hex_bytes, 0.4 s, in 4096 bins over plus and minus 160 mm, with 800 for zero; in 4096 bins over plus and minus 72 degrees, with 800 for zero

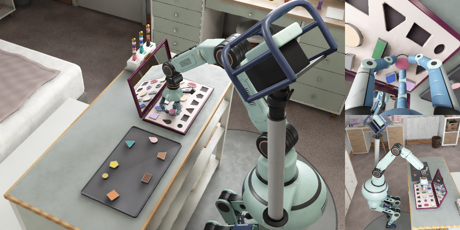R 27 1240 1332, 0 100 1, -44 0 -90, 28, tips 0 -22 146, 20 11 145, -19 11 145. Base. Camera 1272, 2 69 72, 100 -2 0

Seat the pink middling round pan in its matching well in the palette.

800801834800800800C6680078782589A84D83376485A83D800800800
